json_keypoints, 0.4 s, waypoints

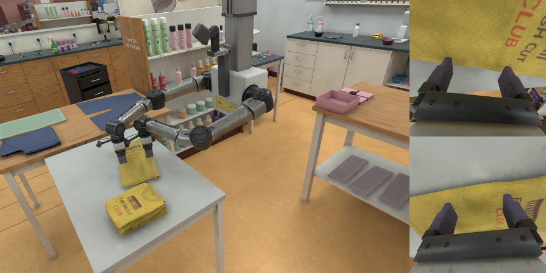R 710 -139 47, -1 0 -100, -28 -96 0, 85. L 575 -98 47, 0 0 -100, -28 -96 0, 86. Base. Camera 989 1085 831, -48 -71 -51, -81 58 -5
{"right": {"points": [710.7, -138.7, 167.0, 724.6, -88.4, 46.8, 695.4, -189.6, 47.3]}, "left": {"points": [576.0, -98.5, 167.3, 560.8, -149.2, 47.3, 590.0, -47.7, 47.3]}, "base": [0.0, 0.0, 0.000]}

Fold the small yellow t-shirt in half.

{"right": {"points": [710.5, -141.4, 145.6, 725.8, -90.4, 25.8, 696.5, -191.7, 25.4]}, "left": {"points": [575.2, -100.4, 145.3, 560.0, -151.0, 25.3, 589.1, -49.5, 25.3]}, "base": [-0.1, 0.0, 0.000]}
